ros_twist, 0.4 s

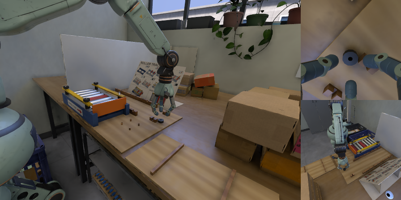R 526 -215 822, -1 0 -100, -24 97 1, 40, tips 0 -28 147, 25 14 146, -24 14 147. Base. Camera 15 -581 1108, 71 62 -34, 67 -74 6

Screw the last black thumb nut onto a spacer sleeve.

twist: {linear: {x: 0.003, y: 0.003, z: -0.017}, angular: {x: 0.00, y: 0.00, z: 0.01}}
gripper: {position: 0.041}
thumb: {thumb_x: 0.000, thumb_y: 0.000, thumb_z: 0.000}
index: {index_x: 0.000, index_y: 0.000, index_z: 0.000}
middle: {middle_x: 0.000, middle_y: 0.000, middle_z: 0.000}
cmd_vel: {linear: {x: 0.000, y: 0.000}, angular: {z: 0.000}}
